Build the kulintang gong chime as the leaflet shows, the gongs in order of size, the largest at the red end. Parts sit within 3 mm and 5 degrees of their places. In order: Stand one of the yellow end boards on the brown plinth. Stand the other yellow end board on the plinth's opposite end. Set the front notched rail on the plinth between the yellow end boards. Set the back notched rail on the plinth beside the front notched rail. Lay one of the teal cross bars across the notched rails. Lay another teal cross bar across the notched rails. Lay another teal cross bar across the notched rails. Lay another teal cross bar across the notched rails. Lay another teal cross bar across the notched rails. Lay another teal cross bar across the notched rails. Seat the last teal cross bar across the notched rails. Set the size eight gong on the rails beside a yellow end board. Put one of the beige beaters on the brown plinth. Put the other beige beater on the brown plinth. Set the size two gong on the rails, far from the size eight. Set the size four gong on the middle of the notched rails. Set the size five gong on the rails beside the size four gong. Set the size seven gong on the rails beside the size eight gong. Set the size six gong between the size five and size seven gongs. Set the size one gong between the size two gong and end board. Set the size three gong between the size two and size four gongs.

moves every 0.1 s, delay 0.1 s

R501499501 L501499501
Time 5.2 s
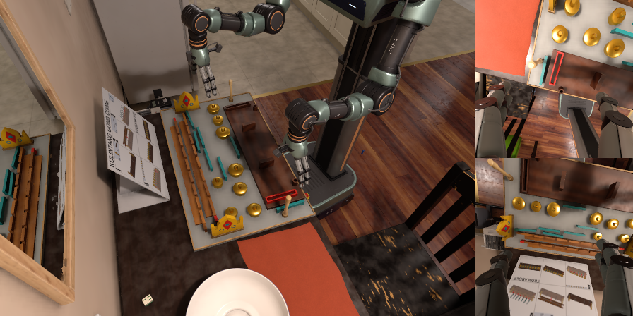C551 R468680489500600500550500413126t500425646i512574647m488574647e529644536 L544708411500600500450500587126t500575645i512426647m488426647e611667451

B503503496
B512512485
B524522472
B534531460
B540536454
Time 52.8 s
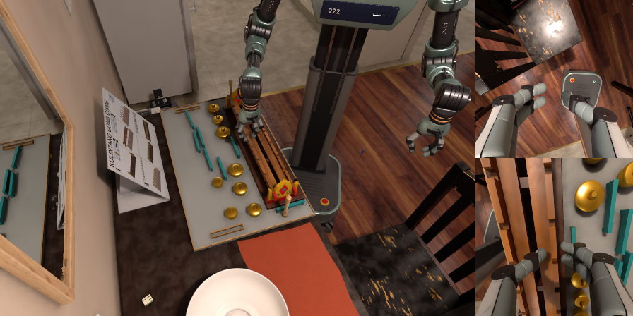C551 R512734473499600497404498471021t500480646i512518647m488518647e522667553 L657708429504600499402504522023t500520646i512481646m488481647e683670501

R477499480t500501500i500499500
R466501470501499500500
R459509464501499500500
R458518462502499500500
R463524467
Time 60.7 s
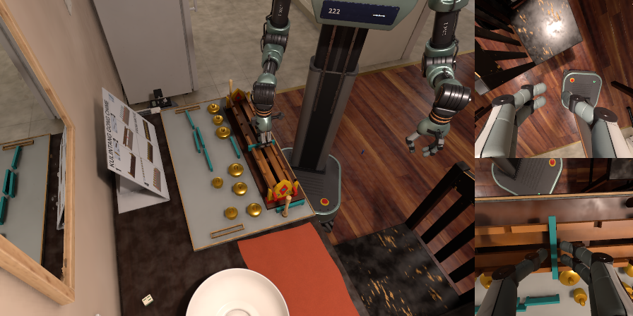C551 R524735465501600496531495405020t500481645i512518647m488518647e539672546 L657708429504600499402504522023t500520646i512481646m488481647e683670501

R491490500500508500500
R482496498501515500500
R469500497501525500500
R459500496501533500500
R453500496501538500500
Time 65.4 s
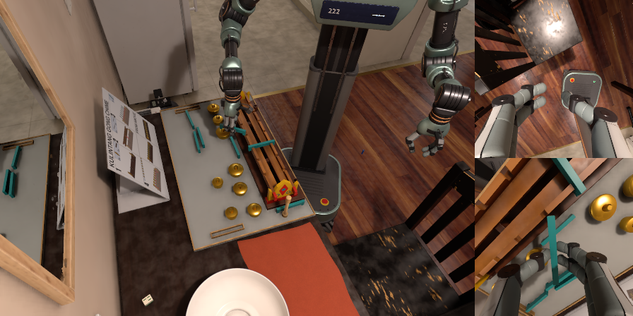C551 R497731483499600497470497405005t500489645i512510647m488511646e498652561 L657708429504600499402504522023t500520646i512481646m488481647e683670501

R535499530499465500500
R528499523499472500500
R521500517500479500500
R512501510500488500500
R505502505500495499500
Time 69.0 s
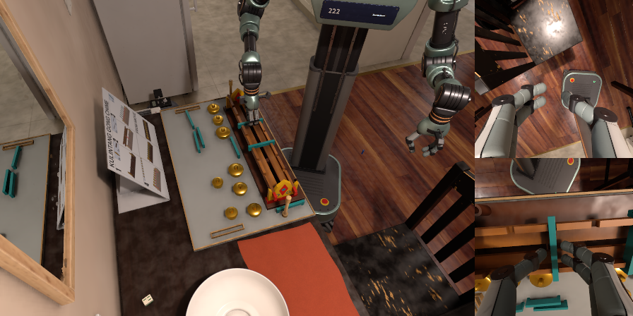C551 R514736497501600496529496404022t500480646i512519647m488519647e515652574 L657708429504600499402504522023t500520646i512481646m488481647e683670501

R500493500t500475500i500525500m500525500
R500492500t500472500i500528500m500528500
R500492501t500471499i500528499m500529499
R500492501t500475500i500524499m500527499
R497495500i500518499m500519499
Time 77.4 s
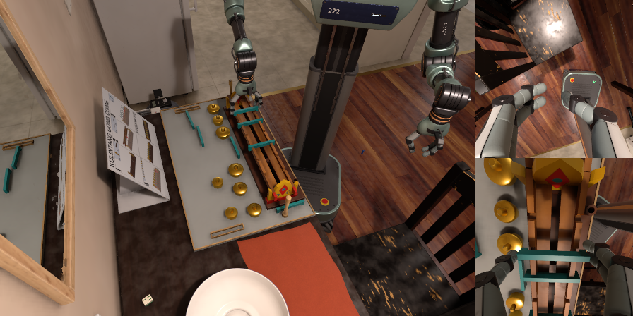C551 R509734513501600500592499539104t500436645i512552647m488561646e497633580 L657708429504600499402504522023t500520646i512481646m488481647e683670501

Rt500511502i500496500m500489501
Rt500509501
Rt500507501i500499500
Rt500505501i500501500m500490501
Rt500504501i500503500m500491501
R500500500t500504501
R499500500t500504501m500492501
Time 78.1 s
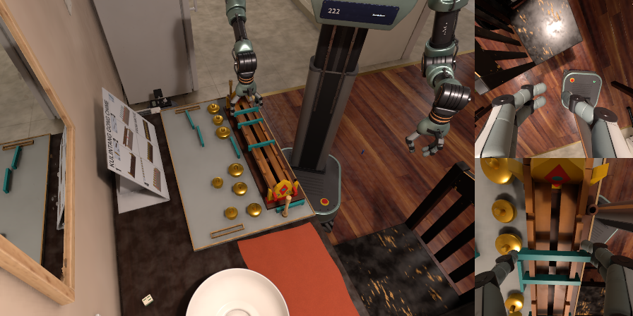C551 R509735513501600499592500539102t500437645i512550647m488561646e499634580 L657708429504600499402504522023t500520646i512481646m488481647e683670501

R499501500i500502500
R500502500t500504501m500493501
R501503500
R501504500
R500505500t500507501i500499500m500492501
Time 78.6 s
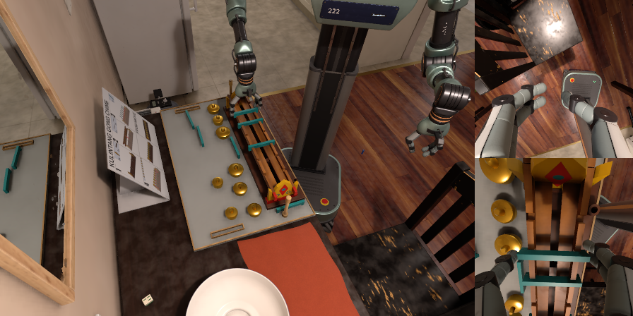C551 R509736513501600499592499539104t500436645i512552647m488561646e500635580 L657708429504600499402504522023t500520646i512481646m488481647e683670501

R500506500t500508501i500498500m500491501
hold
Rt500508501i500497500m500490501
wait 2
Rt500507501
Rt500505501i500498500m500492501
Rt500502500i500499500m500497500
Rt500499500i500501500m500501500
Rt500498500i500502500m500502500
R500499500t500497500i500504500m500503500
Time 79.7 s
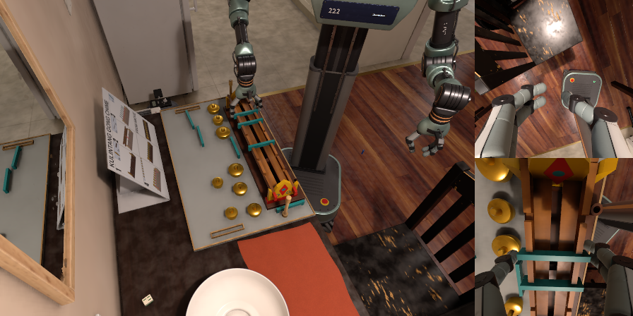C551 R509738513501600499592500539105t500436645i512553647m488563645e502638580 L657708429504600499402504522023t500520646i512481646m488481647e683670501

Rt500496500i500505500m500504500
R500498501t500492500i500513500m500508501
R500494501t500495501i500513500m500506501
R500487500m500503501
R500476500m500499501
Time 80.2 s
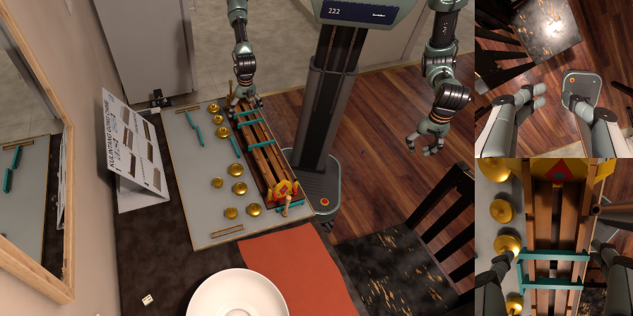C551 R509736513501600499592500539124t500428645i512567647m488571646e501636580 L657708429504600499402504522023t500520646i512481646m488481647e683670501

R500466500t500505501i500498500m500496501
R500467500t500515500i500489500m500488501
R501474500t500513500i500489500m500488500
R501485500i500489500m500489500
Rt500504499i500489499m500489499
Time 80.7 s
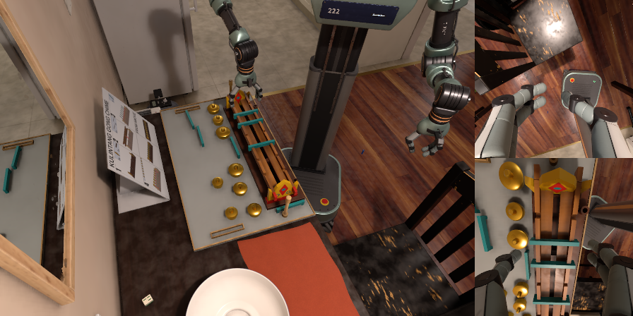C551 R509722513501600499592500540101t500441646i512559647m488560647e478617569 L657708429504600499402504522023t500520646i512481646m488481647e683670501

Rt500504500i500489500m500489500
Rt500505500i500489500m500488500
R501499501t500507500i500488500m500487500
Rt500508500i500488500m500488500
Rt500508500i500488500m500488500
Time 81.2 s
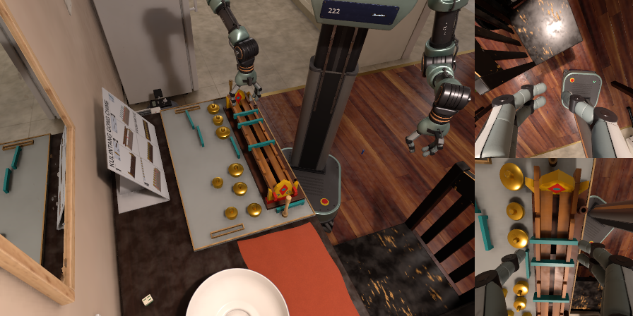C551 R509721513501600499592500539078t500448646i512543647m488543647e474614566 L657708429504600499402504522023t500520646i512481646m488481647e683670501

Rt500509500i500488500m500488500 B500500498
Rt500509500i500488500m500488500 B499499489
Rt500509500i500488500m500488500 B498497475
Rt500511500i500488500m500488500 B496496460
Rt500512500i500495500m500495500 B495495448
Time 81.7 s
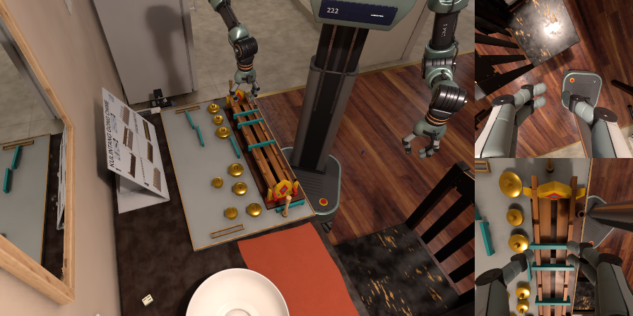C551 R508721518501600500594500535048t500461646i512526647m488526647e475614570 L652708427503600499404504526023t500520646i512481646m488481647e681670499

Rt500512500i500495500m500495500 B493494437
Rt500513500 B493493430
Rt500504499i500495499m500495499 B492493425
Rt500502500i500499500m500499500 B493494424
Rt500504499i500497499m500498499 B493494428
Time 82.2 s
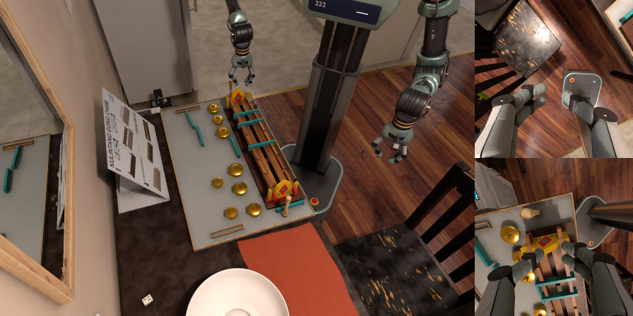C551 R506722546501600499599499511026t500476646i512519646m488519646e486614603 L623708423503600498413504549023t500520646i512481646m488481647e670670486

Rt500512497i500493498m500493498 B494494434
Rt500501500i500501500m500501500 B494494443
Rt500500501m500502501 B495496455
B497497467
B499498481
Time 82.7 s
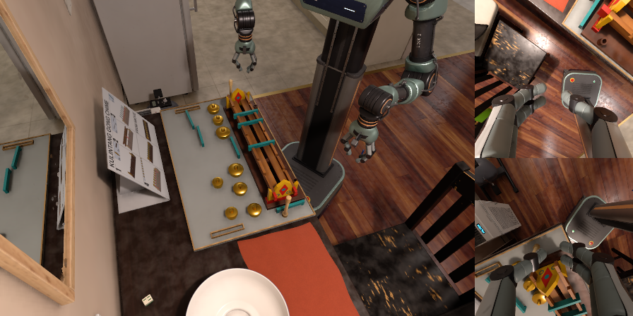C551 R509722570500600499599499490021t500480645i512518646m488518646e504614631 L599708425503600497425504566023t500520646i512481646m488481647e657670476

hold
hold
hold
hold
hold
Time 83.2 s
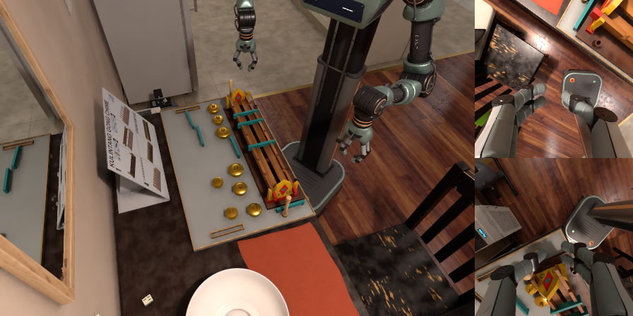C551 R510722571500600499599499488023t500479646i512519646m488519647e507614635 L596708425503600497427504568023t500520646i512481646m488481647e655670474

hold
R497499495500505500500
R492499487500512500500
R485500477500523500500
R480500468500532501500
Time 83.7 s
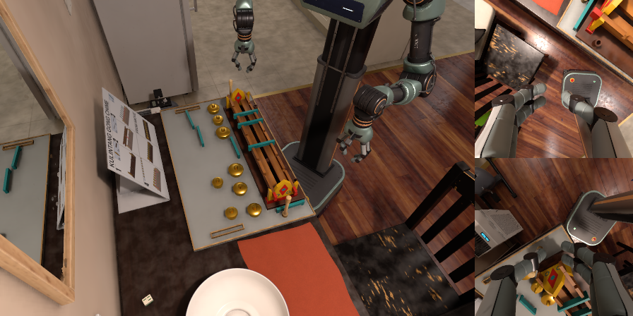C551 R508721568500600499597499476023t500479646i512519646m488519647e510618635 L596708425503600497427504568023t500520646i512481646m488481647e655670474

R477499462500538500500
R476499459500540500500
R475499458501540500500
R474499458501540500500
R474499459500540500500
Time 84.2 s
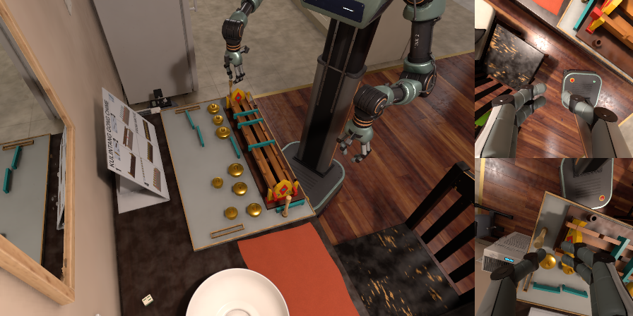C551 R495721547500600500559499419023t500479646i512519646m488519647e528650621 L596708425503600497427504568023t500520646i512481646m488481647e655670474

R475500460500540501500
R475500460500540501500
R475499460500539500500
R474499459500540500500
R475501461500539501500
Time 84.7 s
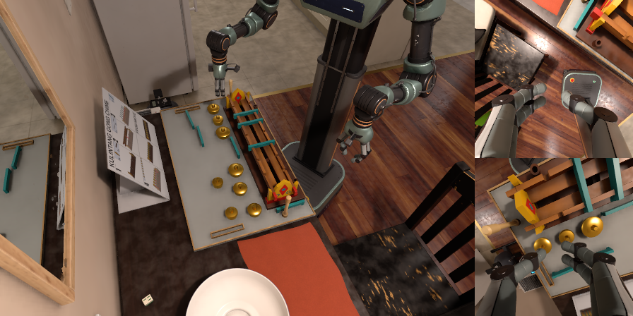C551 R481722526500600500490500401023t500479646i512519646m488519647e529669591 L596708425503600497427504568023t500520646i512481646m488481647e655670474

R474509460500540501500
R475519461500539500500
R475532460500540500500
R476541462500539501500
R479541466499535501500
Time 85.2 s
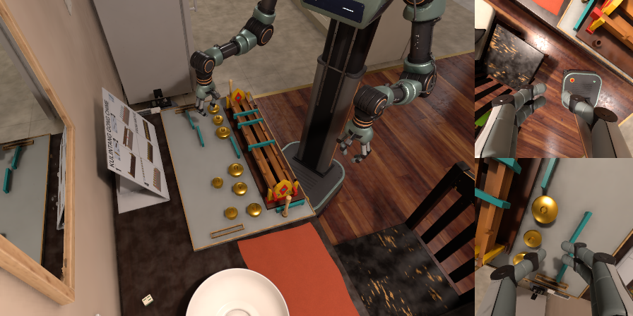C551 R467732504501600501426501433023t500479646i512519646m488519647e523672563 L596708425503600497427504568023t500520646i512481646m488481647e655670474

R481536470499531501500
R486525478499522501500
R491514488499514502500
R496507495499507501500
hold
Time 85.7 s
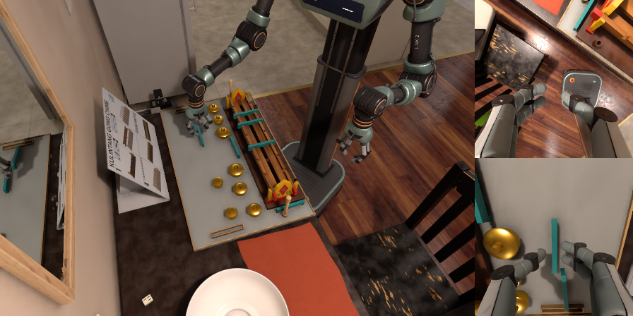C551 R460747491500600500405500469023t500479646i512519646m488519647e515666545 L596708425503600497427504568023t500520646i512481646m488481647e655670474

hold
R500499502500500501500
R500499501
hold
hold
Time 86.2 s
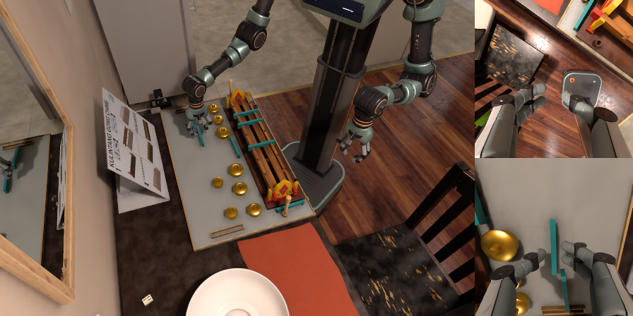C551 R459747491500600500405500470023t500479646i512519646m488519647e514666545 L596708425503600497427504568023t500520646i512481646m488481647e655670474

R500500502
R500502503500501500500
R500505504500502500500
R500507503
R500509502500501500500
R501510501t500504500i500497500m500497500
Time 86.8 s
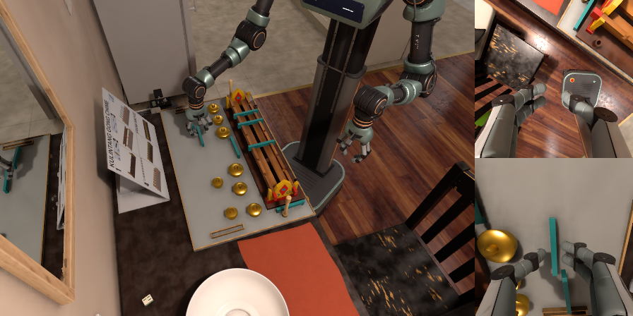C551 R459749492500600500404500472023t500479646i512519646m488519647e514666545 L596708425503600497427504568023t500520646i512481646m488481647e655670474

R501508501t500506500i500496500m500495500
R501506501i500496500m500495500
R501503501t500506500i500496500m500495500
Rt500506500i500496500m500495500
Rt500506500i500496500m500495500
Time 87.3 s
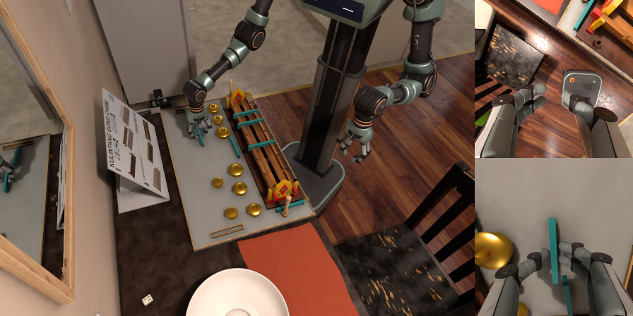C551 R459753492500600500404500472012t500485646i512515646m488514647e513665543 L596708425503600497427504568023t500520646i512481646m488481647e655670474

Rt500503500i500495500m500495500
Rt500500499i500498500m500500499
Rt500507497i500497499m500495498
R500499501t500513494i500493497m500491496
R500494501t500518492i500490495m500488495
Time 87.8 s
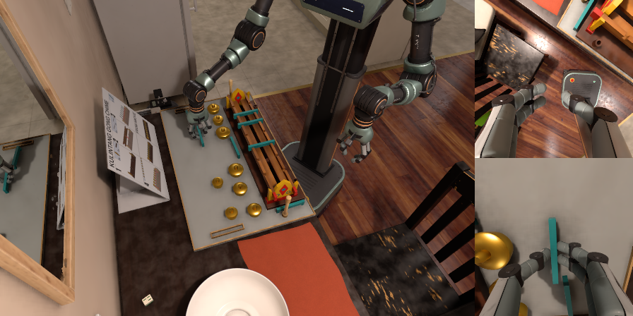C551 R459753492500600500404500472007t500488646i512512647m488512647e513665543 L596708425503600497427504568023t500520646i512481646m488481647e655670474

R501488501t500516492i500489495m500488495
R504477503499504500500t500515493m500487495
R510467507499509500500
R518460514500517500500
R527460520500525500500
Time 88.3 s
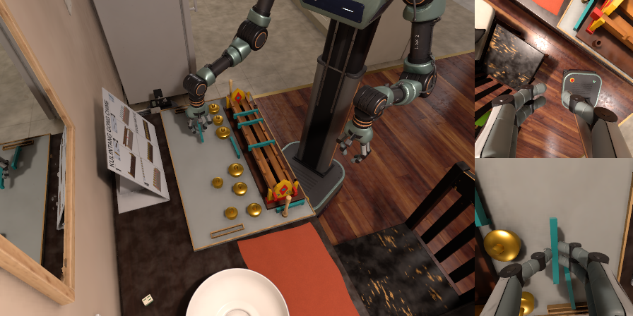C551 R460747493500600500403500476005t500490645i512512646m488512647e517668548 L596708425503600497427504568023t500520646i512481646m488481647e655670474

R534467524500532501500
R538480527500536501500
R540490528501538501500
R539496528501538501500
R540499529501538500500
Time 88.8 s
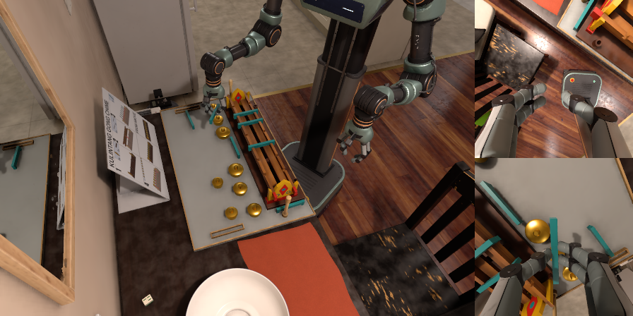C551 R478731506497600500406497534005t500490645i512512646m488512647e533674564 L596708425503600497427504568023t500520646i512481646m488481647e655670474

R539500528501537500500
R539500528501537501500
R536500526501535501500
R530500522501529500500
R524500517501523500500
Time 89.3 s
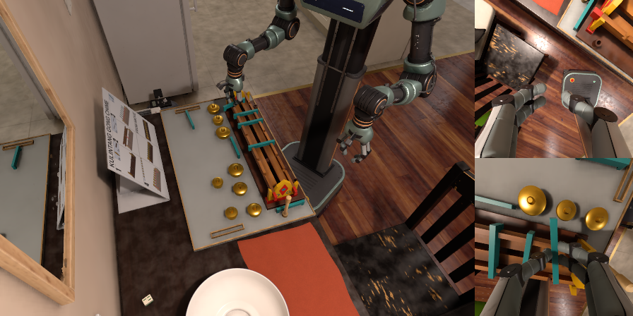C551 R498731520497600503448495585005t500490645i512512646m488512647e554673577 L596708425503600497427504568023t500520646i512481646m488481647e655670474

R514500511501514500500
R507502506501507500500
R502502502500502500500
R501502501
R500501501
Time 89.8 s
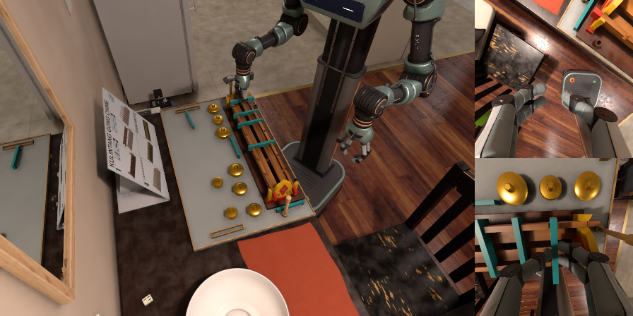C551 R505731525498600505470494595005t500490645i512512646m488512647e561671580 L596708425503600497427504568023t500520646i512481646m488481647e655670474

hold
hold
R500500500500500499500
R499501500
R499502500500499499500
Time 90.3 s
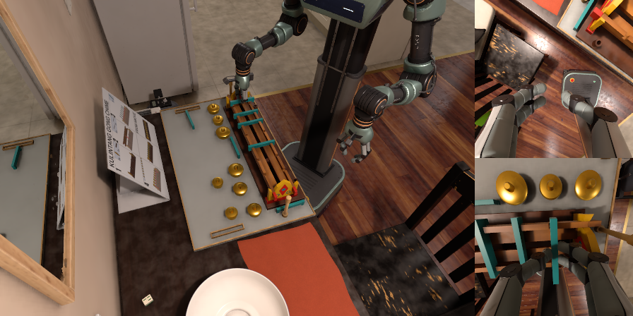C551 R505732525499600505470495595005t500490645i512512646m488512647e561671580 L596708425502600497427504568023t500520646i512481646m488481647e655670474

R500503500
R500505500499500499500
R500507501
R500508501500500500500
R500508501
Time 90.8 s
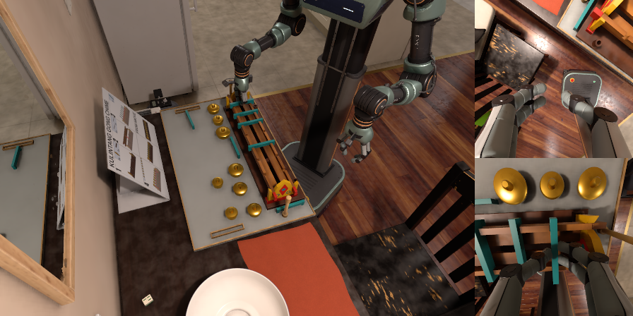C551 R505735525500600505469496595005t500490645i512512646m488512647e559672580 L596708425502600497427504568023t500520646i512481646m488481647e655670474

R500506500
R501504501
R501502501
hold
hold
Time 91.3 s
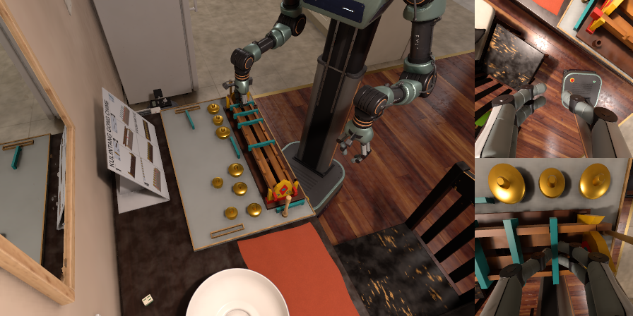C551 R505738525500600505469495595005t500490645i512512646m488512647e559672580 L596708425503600497427504568023t500520646i512481646m488481647e655670474

Rt500507497i500494498m500493498 L494499498
R500499501t500501500i500499500m500499500 L486499493500499500500
Rt500498500i500502500m500501500 L473499486500497500500
R500499500t500497500i500503500m500503500 L462499480501496501500
Rt500497499i500504499m500504499 L454499476501496501500
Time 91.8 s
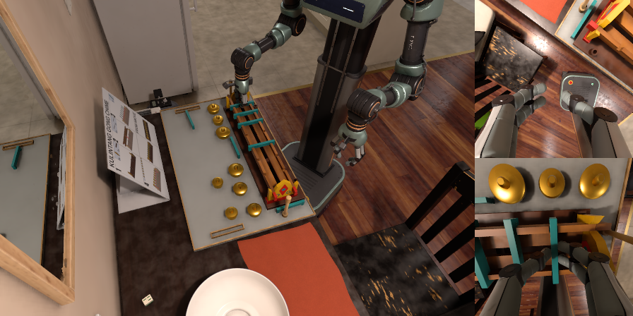C551 R505737525499600505469495595008t500488646i512514647m488513647e559672580 L588708420502600498425503566023t500520646i512481646m488481647e646672473

R500499500t500497500 L452499475500495500500
R500495501t500496500i500501500m500502500 L451500475500495501500
R501490502 L451502475500495501500
R501480502 L452510474500495501500
R501470501 L452519474500496501500
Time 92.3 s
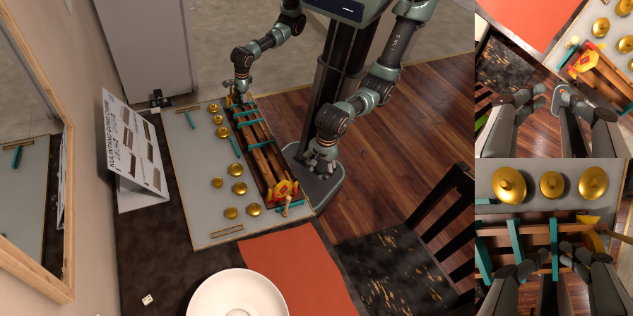C551 R505735525500600505469495595016t500483646i512516646m488517647e559672580 L562710406502600500419501559023t500520646i512481646m488481647e616671465

R502463504 L458525478499496501500
R503458509 L465525482499496502500
R505457517 L477519488
R506461522 L486511493
R506471519 L494505497499499501500
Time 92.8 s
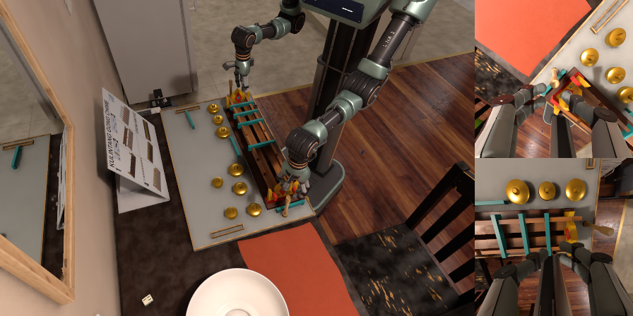C551 R506715530499600505469495595016t500483646i512516646m488517647e559671584 L544721396501600500416500554023t500520646i512481646m488481647e599661454

R504483513
R502492506
hold
hold
hold
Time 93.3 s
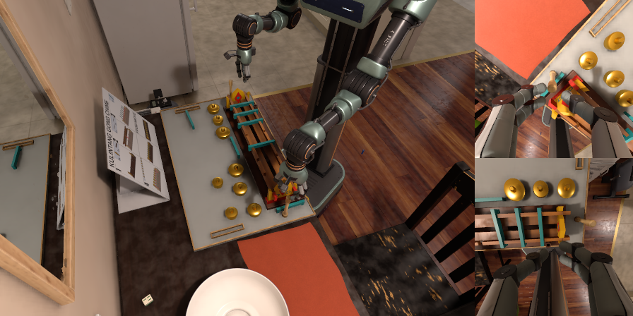C551 R507708534500600505469495595016t500483646i512516646m488517647e556669592 L542722396500600500416500554023t500520646i512481646m488481647e598660453

L502504501
L502510502
L501514502
L500516501t500496500i500504500m500504500
L501514500t500495500m500505500
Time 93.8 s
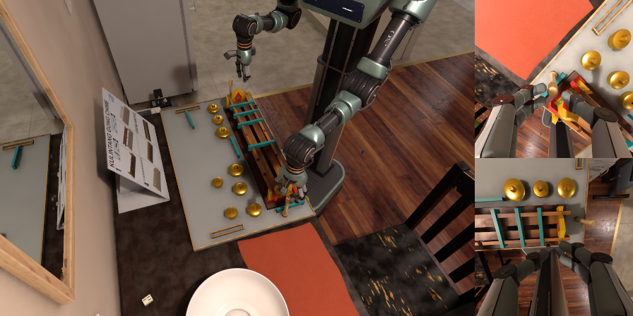C551 R507708534500600505469495595016t500483646i512516646m488517647e555669592 L543727396500600500416500554023t500520646i512481646m488481647e598660453

L501510500t500495500i500504500m500505500
L501505500500500500500t500495500i500504500m500505500
Lt500495500i500504500m500505500
Lt500495500i500504500m500505500
Lt500499500i500501500m500501500
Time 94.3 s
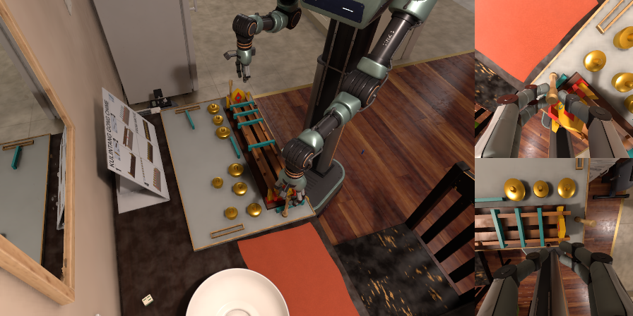C551 R507708534500600505469495595016t500483646i512516646m488517647e555669591 L543731396500600500416500554010t500514646i512486647m488487647e597660453

Lt500494497i500504498m500505498
Lt500488494i500508496m500509496
R499500500500499500500t500497500i500503500m500502500 L501498501t500485492i500511495m500512494
R494499499500495500500 L500493501t500486493i500510496
R487499498499490500500 L501485501
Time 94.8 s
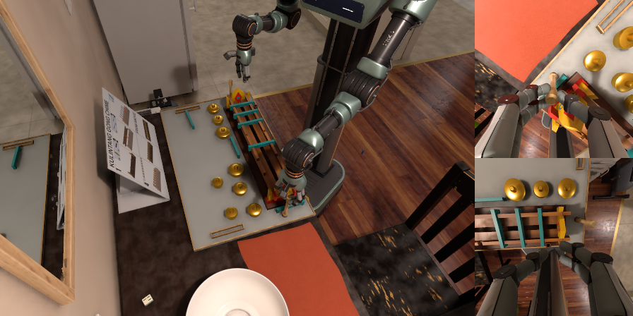C551 R507708534500600505468495595018t500482646i512517646m488517647e555669591 L543731396500600500416500554007t500512645i512488646m488488646e597660453

R475499495499481500500i500501500 L503472501i500510496m500511496
R464501493499472500500 L508461500
R457505491499467500500 L519457498
R453511490499464499500 L528459497
R453523489499464499500 L527473498
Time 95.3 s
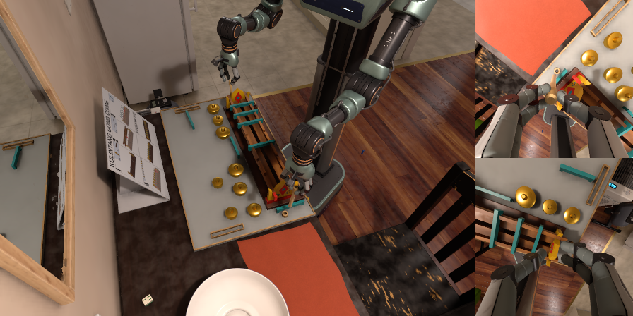C551 R489710530498600503430497571021t500480646i512519646m488518647e535669594 L548713395500600499416500554007t500512645i512488646m488488646e601662454

R454534488499464500500 L519487498
R453543488499462500500 L512496499
R453545489499463500500
R454545490499465500500
R456543490499465500500
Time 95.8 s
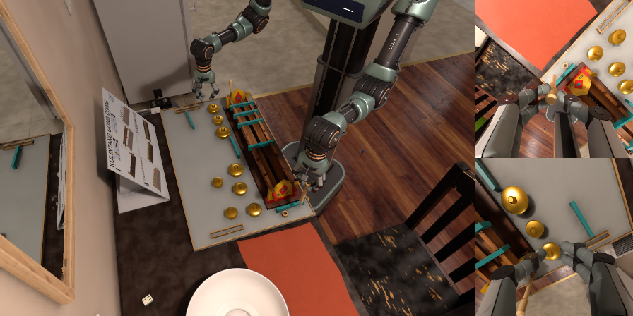C551 R464730524499600501401499512021t500480646i512519646m488518647e520669583 L555708395500600500416500554007t500512645i512488646m488488646e607664453

R460537491499468500500
R467529492499473500500
R477521494499480501500
R487513496500487501500
R495506499
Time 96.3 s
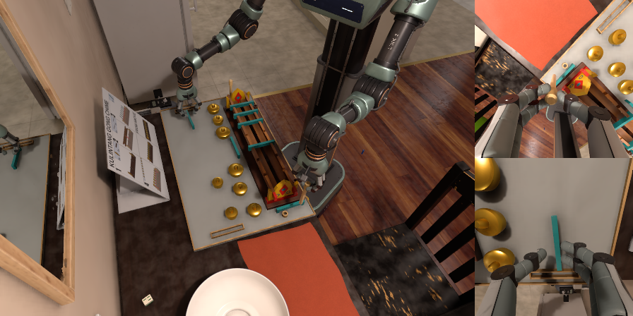C551 R446747520501600500406501465022t500480646i512519646m488518647e507666567 L554708395500600500416500554007t500512645i512488646m488488646e607664453

R499501500
hold
hold
hold
R501503500
R502507500499499500500
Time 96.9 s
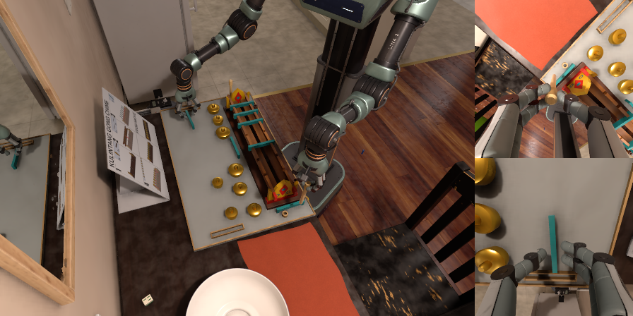C551 R445748519500600500407500462022t500480646i512519646m488518647e506665564 L555708395500600500416500554007t500512645i512488646m488488646e607664453

R502510500
R502510501t500505500i500496500m500495500
R501509501i500495500m500494500
R500507501t500506500
R500503500t500506500i500495500m500494500
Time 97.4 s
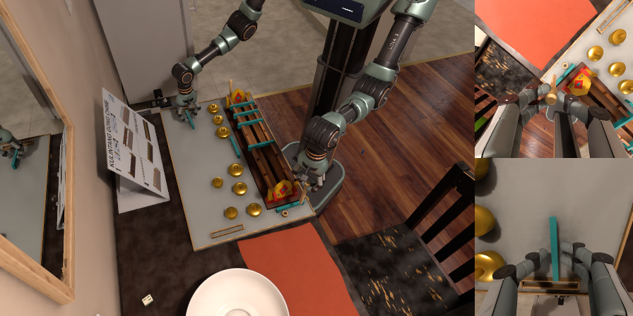C551 R445753519500600500408500462016t500483646i512516646m488516647e506665562 L555708395500600500416500554007t500512645i512488646m488488646e607664453

R501500500t500505500i500495500m500494500
Rt500506500i500495500m500494500
Rt500500499i500495500m500499499
Rt500505498i500498499m500496498
Rt500511495i500494497m500491496
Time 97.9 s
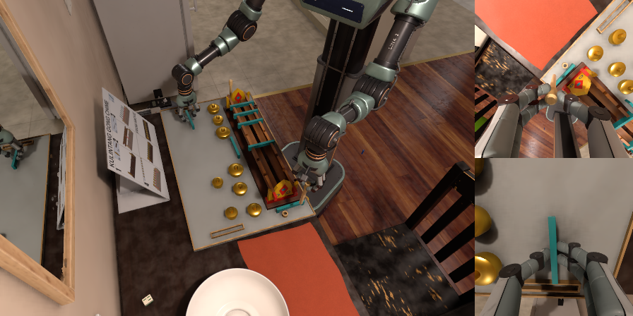C551 R445754519500600499408500462007t500487647i512511647m488511648e506665562 L555708395500600500416500554007t500512645i512488646m488488646e607664453

Rt500517492i500491495m500487494
R501494500i500490495
R501488500i500489495m500487494
R501478501
R501471501m500487495
